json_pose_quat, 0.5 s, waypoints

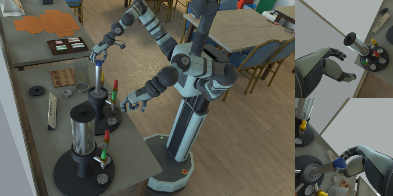R 533 -204 1183, 2 0 -100, 100 0 2, 31, tips 13 18 104, 20 61 105, 5 62 105, -8 36 47. L 571 275 1287, -1 0 -100, -93 37 1, 55, tips 13 -5 104, 20 -73 105, 6 -73 106, -8 -34 55. Base. Camera 929 827 1939, -45 -60 -66, -87 47 16
{"right": {"position": [0.533, -0.204, 1.183], "rotation": [0.007, 0.706, 0.708, 0.007], "gripper": 0.031, "thumb": [0.013, 0.018, 0.104], "index": [0.020, 0.061, 0.105], "middle": [0.005, 0.062, 0.105], "ring": [-0.008, 0.036, 0.047]}, "left": {"position": [0.571, 0.275, 1.287], "rotation": [0.005, 0.562, -0.827, -0.001], "gripper": 0.055, "thumb": [0.013, -0.005, 0.104], "index": [0.020, -0.073, 0.105], "middle": [0.006, -0.073, 0.106], "ring": [-0.008, -0.034, 0.055]}, "base": [0.000, 0.000, 0.000]}

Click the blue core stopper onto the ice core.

{"right": {"position": [0.534, -0.205, 1.176], "gripper": 0.015, "thumb": [0.014, 0.033, 0.101], "index": [0.019, 0.054, 0.104], "middle": [0.005, 0.053, 0.102]}, "left": {"position": [0.570, 0.275, 1.287], "gripper": 0.056}}
